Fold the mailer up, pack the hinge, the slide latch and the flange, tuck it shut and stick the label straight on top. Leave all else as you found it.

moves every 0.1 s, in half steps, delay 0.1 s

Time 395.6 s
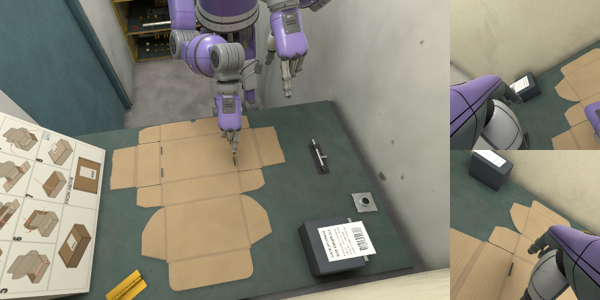C558 R504649359500600510500510400072t515488623i516606624m506544575r490540566e464627436 L530600364500600500471500596072t515512623i516394624m506456574r490460566e566587439

B500487499
L496500499 B500482498
B500478498
B500474498
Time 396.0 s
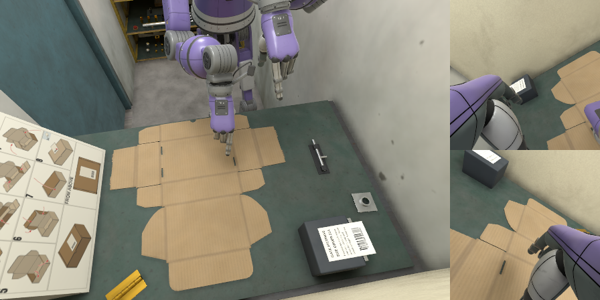C558 R497649357500600510499510400072t515488623i516606624m506544575r490540566e458627434 L523600362500600500472500596072t515512623i516394624m506456574r490460566e559586437

B500472498
B500469497
B499466497
B499464497
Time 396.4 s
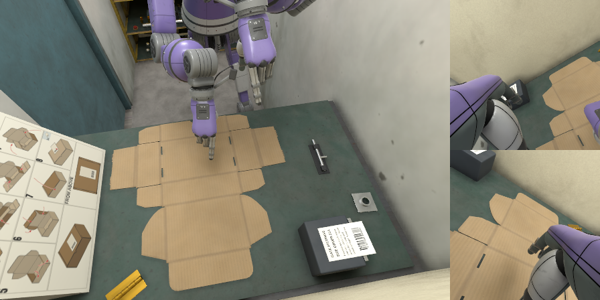C558 R484649353500600510499510400072t515488623i516606624m506544575r490540566e445627431 L510600358500600500472500596072t515512623i516394624m506456574r490460566e547586433

B500462496
B500461496
B500460496
B499460497
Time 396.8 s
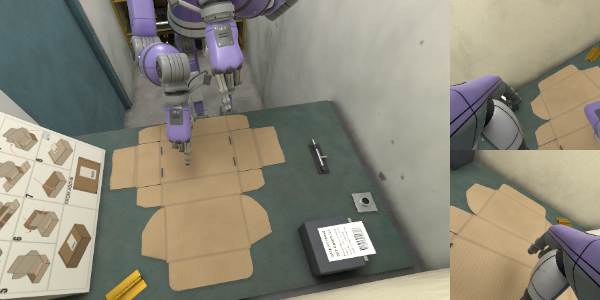C558 R467649349500600510498510401072t515488623i516606624m506544575r490540566e429627427 L493600354500600500473500596072t515512623i516394624m506456574r490460566e531586428

B500460497
B500460497
R500500500 B500461496
B499463496
